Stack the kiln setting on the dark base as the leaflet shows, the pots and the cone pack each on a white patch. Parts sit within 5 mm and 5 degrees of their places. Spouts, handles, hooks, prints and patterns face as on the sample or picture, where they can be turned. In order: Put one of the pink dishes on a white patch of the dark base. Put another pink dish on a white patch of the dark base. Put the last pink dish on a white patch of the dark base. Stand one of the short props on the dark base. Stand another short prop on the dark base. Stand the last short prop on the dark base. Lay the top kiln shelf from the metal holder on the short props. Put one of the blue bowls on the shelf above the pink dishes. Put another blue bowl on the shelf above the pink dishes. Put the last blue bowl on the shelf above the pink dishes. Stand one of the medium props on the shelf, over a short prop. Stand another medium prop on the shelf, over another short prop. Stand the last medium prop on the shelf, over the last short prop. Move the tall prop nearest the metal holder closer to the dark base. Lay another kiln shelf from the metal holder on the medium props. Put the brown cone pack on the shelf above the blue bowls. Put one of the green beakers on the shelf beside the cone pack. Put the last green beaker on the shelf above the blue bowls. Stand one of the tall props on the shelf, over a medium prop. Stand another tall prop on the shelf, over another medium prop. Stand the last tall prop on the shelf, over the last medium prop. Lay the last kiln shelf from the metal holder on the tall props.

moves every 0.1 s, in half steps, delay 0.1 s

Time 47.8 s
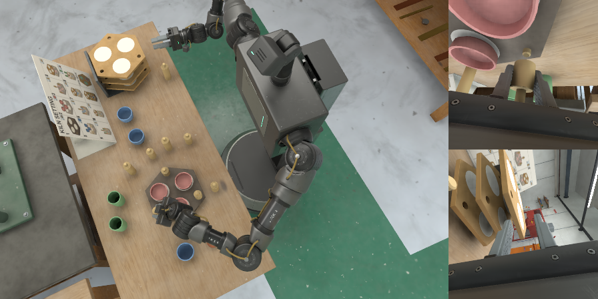C570 R416828495404499473500400500036e499782548 L427857307440579515476500403033e521804263

R453522489501500498500 L502526501
R438526487 L500528500
R427522482 L500526500
R423512480 L500518500499500502514
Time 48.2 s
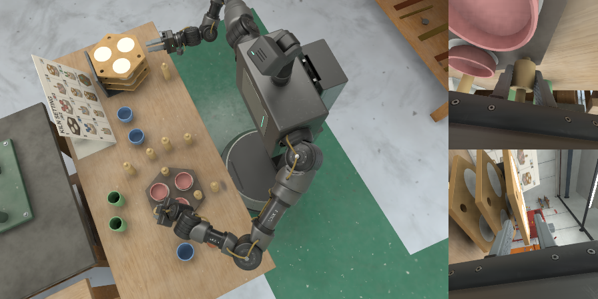C570 R406832493404500474500400500036e500791546 L427862308440579515476500403033e522807264

R432504481
R445502486 L500502500500500500500
R464502490
R478500494501500498464 L500498500
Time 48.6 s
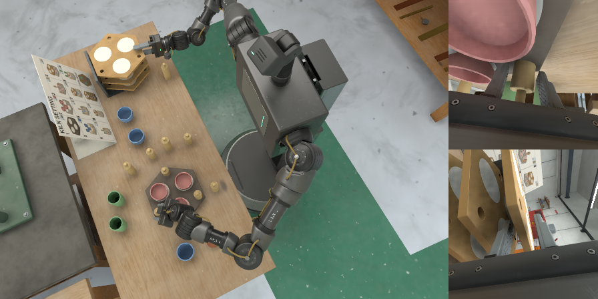C570 R393833489404500474500400500036e497798542 L427863308440579514476500403047e523808265

R489498496
hold
R498500499
hold
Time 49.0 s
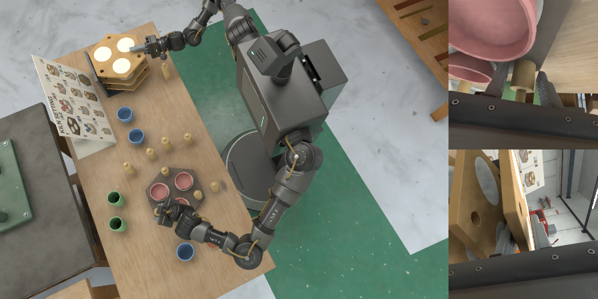C570 R391833489404501474499400500013e496798542 L427863308440579514476500403047e523807265

hold
hold
hold
R500488500 L500484500e496486495
R500474500 L503464499e494476490
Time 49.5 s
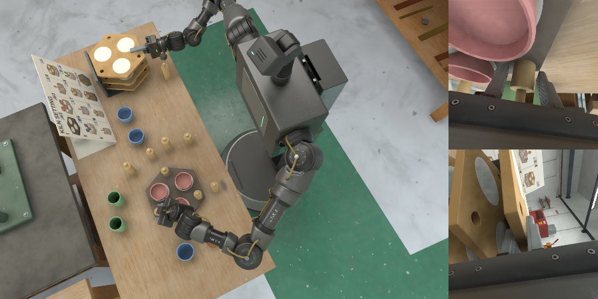C570 R391833489404501473499400500012e496798542 L428863308440579514476500403047e522807264

R501456498 L510438494504500500500e500464481
R502440492e478452510 L523424493511498497500
R506422474498494511500e473448507 L533418487524498495500
R512416452497486510500e466440503 L542428488534498494489
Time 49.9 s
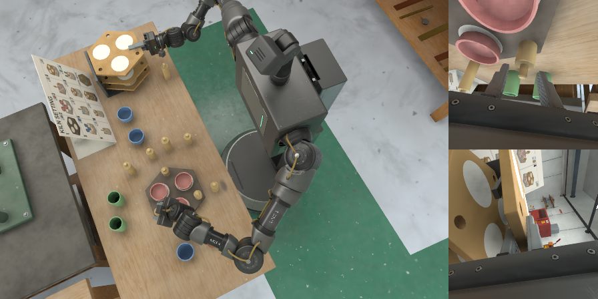C570 R391824487404504473496400498012e490785545 L431849307441578520477508403047e524799259

R519428425497472510500e469446501 L547436483539498493500
R524452408498462508500e481478496 L551442484541498494500
R528476401498458508500e499514497 L552444482541498494500
R529486403496460507500 L554444483541498494500
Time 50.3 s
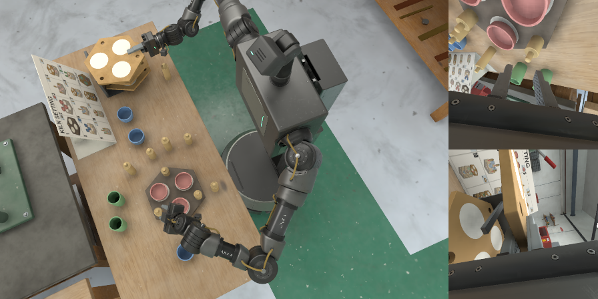C570 R395816470413504451497400498012e484775544 L441836303444573540480535408036e535795252

R530492402496460507500 L557444482539498493500
R531496400494460506500 L558446481539498493500
R533496396494460506500 L557446478541498494500
R532496398494460506500 L556446480541498494500
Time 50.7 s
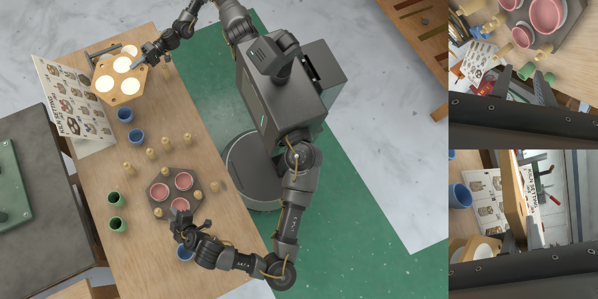C570 R401817450431504428497400497012e485785543 L452825300447562558484559421036e549792247

R532496398494460506500 L556444480541498494500
R532496398491460507500 L556444484541498494500
R534496399491460507500 L554442495541498494500
R534496399492460505500 L547444511539498493500
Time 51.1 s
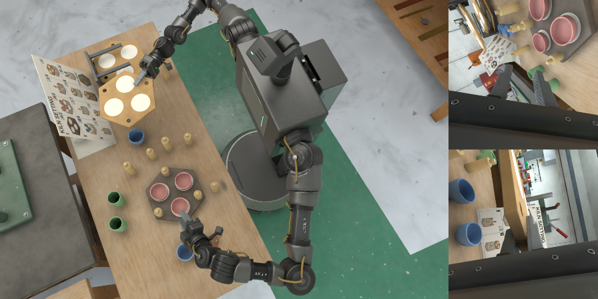C570 R407818430455504411498400496012e481797537 L463814297448546572488580441036e562789245

R534496399492460502500 L521462536539498493500
R534496399491460504500 L493486559541498494500
R533498401489458503500e444554430 L471504569541498494500
R531498400490458501500e439546422 L463512571541498494500
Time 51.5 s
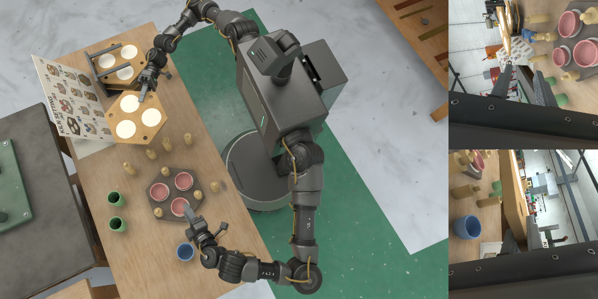C570 R414819410483504402499400496012e470807525 L463809307449527581494593465036e564796247

R534496399492460502500e438540417 L460514567541496494500
R536496400492460502500e438536412 L463516567539496493500
R534496411490466501500e445528416 L464516565536496494500
R528494421491472499500 L461516565531498495500
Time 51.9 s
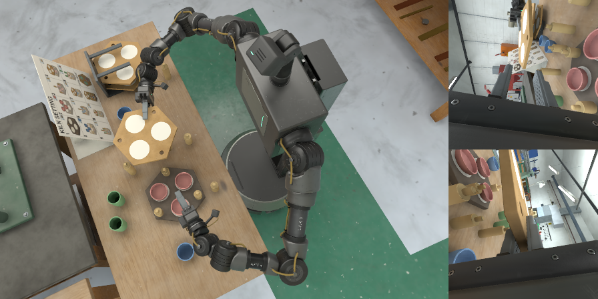C570 R420821391512504401500400496012e457812509 L455812320448507585499600491036e556811255

R518494441491486499500 L468514555520498498500
R513494461491494499500 L478510541
R508494482 L490506522
R506492494494498499500
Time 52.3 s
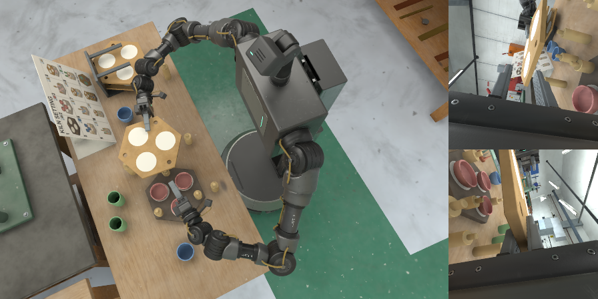C570 R423821383518503402500400497012e453814501 L449815329447500585500600500036e551818260

hold
R501492498491500499500
R503494499489500498500
R504492500489500498500
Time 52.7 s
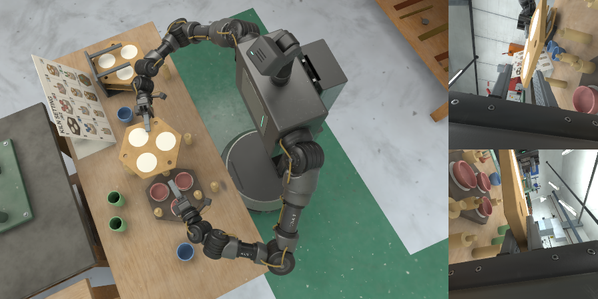C570 R423821382519502402500400498012e453815501 L449815329447500585500600500036e551818261

R502492501
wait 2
L503498499
R503492499491500499500 L504498500
R503490499 L504498500
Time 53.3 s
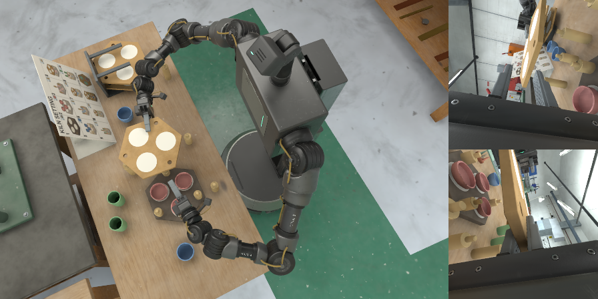C570 R423821382519501402500400499012e453815501 L449815328447500585500600500036e551818260

hold
hold
hold
L497504510
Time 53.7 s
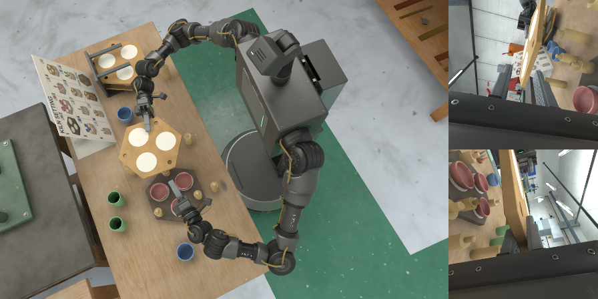C570 R423821382519500402500400500012e453815501 L450815328447500585500600500036e551818260

L490510522
L478518538
L467522552
L460518564500502500500e448520532
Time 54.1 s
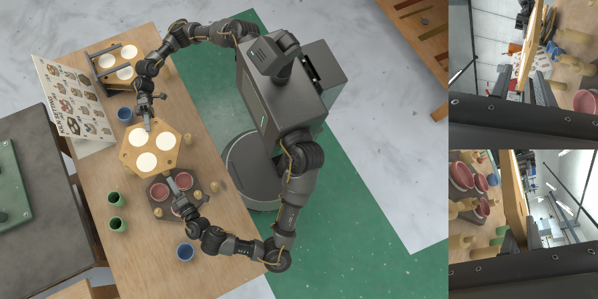C570 R423821382519500402500400500012e453815501 L445818335447500585500600500036e546822264

L459510569e446516533
L463502562
L472500551
L481500535
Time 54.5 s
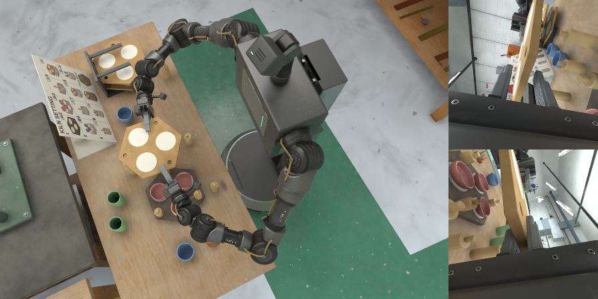C570 R423821382519500402500400500012e453815501 L437820348448500585500600500036e536825271

L489498523500500500464
L493498512
hold
L501500503
